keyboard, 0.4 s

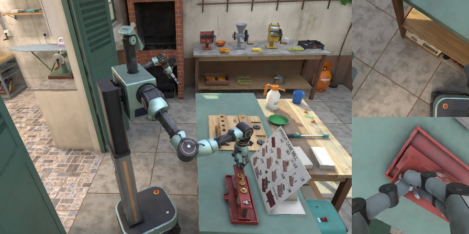R 322 957 1001, 0 100 1, 57 0 -83, 1, tips 0 -9 142, 12 1 143, -12 17 149. L -50 847 1966, 39 90 20, 45 0 -89, 126, tips 0 75 145, 12 -74 147, -12 -74 147. Base. Camera 1100, -2 53 85, 100 4 0

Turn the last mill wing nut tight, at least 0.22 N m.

R> z35 thumb 0 -19 3 index 0 19 3 middle 0 6 -2
